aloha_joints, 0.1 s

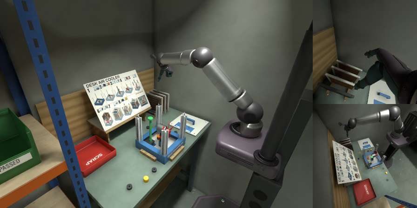R joints -14 48 -38 61 -16 55 96, 717 -183 326, 32 -9 -94, -2 -100 9, 96, tips 15 -13 123, 24 106 124, 7 106 125, -10 40 66, -21 39 60. Torso joints 772. Base. Camera -23 831 735, 56 -70 -46, -78 -63 1
[-0.241, 0.831, -0.655, 1.072, -0.275, 0.951, 1.672, 1.00, 0.015, -0.013, 0.123, 0.024, 0.106, 0.124, 0.007, 0.106, 0.125, -0.010, 0.040, 0.066, -0.021, 0.039, 0.060, 0.772, 0.000, 0.000, 0.000]

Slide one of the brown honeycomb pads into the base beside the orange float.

[-0.178, 0.865, -0.627, 0.950, -0.252, 1.034, 1.602, 0.96, 0.015, -0.002, 0.124, 0.024, 0.099, 0.125, 0.007, 0.098, 0.125, -0.010, 0.040, 0.066, -0.021, 0.039, 0.060, 0.772, 0.000, 0.000, 0.000]
